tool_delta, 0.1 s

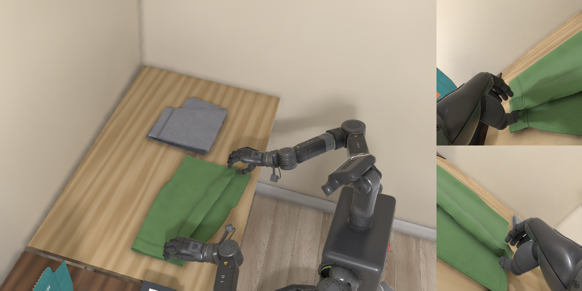R 188 1386 1167, -47 87 13, -84 -49 23, 32, tips 15 23 124, 21 70 125, 4 71 125, -13 71 121, -28 73 109. L -28 1387 781, -47 87 13, 84 49 -23, 32, tips 14 -23 125, 21 -70 125, 4 -70 125, -12 -71 122, -28 -73 109. Base. Camera 1424, 6 73 68, 100 -9 0

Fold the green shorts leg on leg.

R502505500507500500510t500494500i500506500m500506500r500505500l500506500 L501499498493500500509t501506500i500494500m500494500r500494500l500494500 B500500500
